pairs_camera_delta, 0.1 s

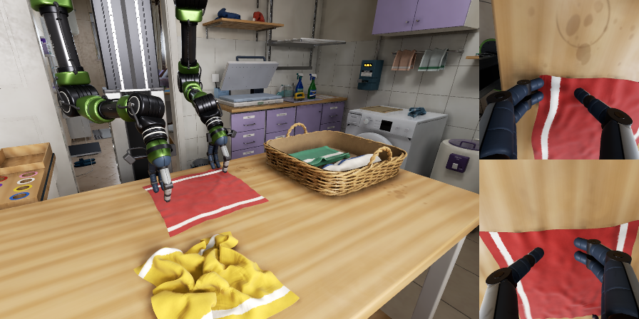R -216 90 698, -1 92 38, -55 -33 77, 46, tips 0 -32 145, 12 31 147, -12 31 146. L -73 27 928, 6 96 29, 58 20 -79, 47, tips 0 32 145, 12 -32 147, -12 -31 147. Base. Camera 1263, 0 -93 -36

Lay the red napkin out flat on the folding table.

R: position x=+0 y=+0 z=+0 thumb thumb_x=+0 thumb_y=+0 thumb_z=+0 index index_x=+0 index_y=+0 index_z=+0 middle middle_x=+0 middle_y=+0 middle_z=+0 | L: position x=+0 y=-10 z=-4 grip=-1 thumb thumb_x=+0 thumb_y=+0 thumb_z=+0 index index_x=+0 index_y=+0 index_z=+0 middle middle_x=+0 middle_y=+0 middle_z=+0 | base forward=+0 left=+0 turn_left=+0.0
